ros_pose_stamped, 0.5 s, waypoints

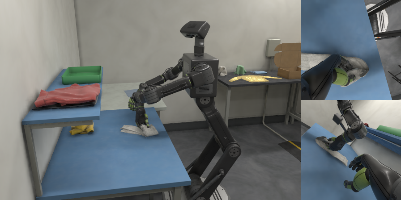R 433 -180 891, 21 44 -87, 36 80 49, 42, tips 15 18 125, 21 75 125, 4 76 125, -13 76 122, -28 78 110. L 361 75 862, -29 88 -38, -12 36 93, 5, tips 14 -37 125, 22 -57 126, 4 -57 125, -13 -51 122, -28 -52 110. Base. Camera 446 1651 1574, -6 -95 -31, -100 7 -1
right_pose: {position: {x: 0.4332, y: -0.1802, z: 0.8914}, orientation: {x: 0.204, y: 0.946, z: 0.244, w: 0.058}}
right_gripper: {position: 0.0423}
right_thumb: {thumb_x: 0.0151, thumb_y: 0.0180, thumb_z: 0.1246}
right_index: {index_x: 0.0211, index_y: 0.0751, index_z: 0.1253}
right_middle: {middle_x: 0.0037, middle_y: 0.0755, middle_z: 0.1253}
right_ring: {ring_x: -0.0126, ring_y: 0.0758, ring_z: 0.1216}
right_little: {little_x: -0.0278, little_y: 0.0779, little_z: 0.1096}
left_pose: {position: {x: 0.3613, y: 0.0745, z: 0.8620}, orientation: {x: 0.134, y: -0.820, z: -0.550, w: 0.089}}
left_gripper: {position: 0.0045}
left_thumb: {thumb_x: 0.0141, thumb_y: -0.0373, thumb_z: 0.1247}
left_index: {index_x: 0.0215, index_y: -0.0570, index_z: 0.1257}
left_middle: {middle_x: 0.0041, middle_y: -0.0566, middle_z: 0.1255}
left_ring: {ring_x: -0.0127, ring_y: -0.0508, ring_z: 0.1219}
left_little: {little_x: -0.0275, little_y: -0.0523, little_z: 0.1095}
base: {forward: 0.0000, left: 0.0000, turn_left: 0.000}

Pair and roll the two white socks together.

right_pose: {position: {x: 0.4333, y: -0.1806, z: 0.8921}, orientation: {x: 0.204, y: 0.946, z: 0.245, w: 0.058}}
right_gripper: {position: 0.0421}
right_thumb: {thumb_x: 0.0150, thumb_y: 0.0183, thumb_z: 0.1245}
right_index: {index_x: 0.0212, index_y: 0.0750, index_z: 0.1253}
right_ring: {ring_x: -0.0127, ring_y: 0.0772, ring_z: 0.1215}
right_little: {little_x: -0.0278, little_y: 0.0777, little_z: 0.1096}
left_pose: {position: {x: 0.3610, y: 0.0745, z: 0.8630}, orientation: {x: 0.133, y: -0.820, z: -0.550, w: 0.089}}
left_gripper: {position: 0.0176}
left_thumb: {thumb_x: 0.0154, thumb_y: -0.0292, thumb_z: 0.1239}
left_index: {index_x: 0.0208, index_y: -0.0650, index_z: 0.1250}
left_middle: {middle_x: 0.0041, middle_y: -0.0648, middle_z: 0.1246}
left_ring: {ring_x: -0.0127, ring_y: -0.0646, ring_z: 0.1218}
left_little: {little_x: -0.0278, little_y: -0.0630, little_z: 0.1095}
base: {forward: 0.0000, left: 0.0001, turn_left: 0.000}
